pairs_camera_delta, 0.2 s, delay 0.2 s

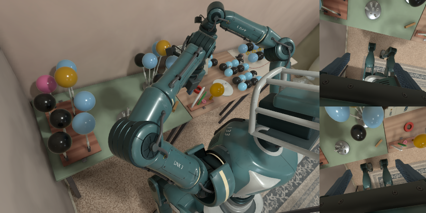R 155 -221 838, -23 58 78, 83 -30 47, 110. L 60 -39 649, -23 58 78, 83 -30 47, 110. Base. Camera 908, 23 -58 -78

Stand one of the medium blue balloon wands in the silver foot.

R: position x=+4 y=-9 z=-12 | L: position x=+4 y=-9 z=-13
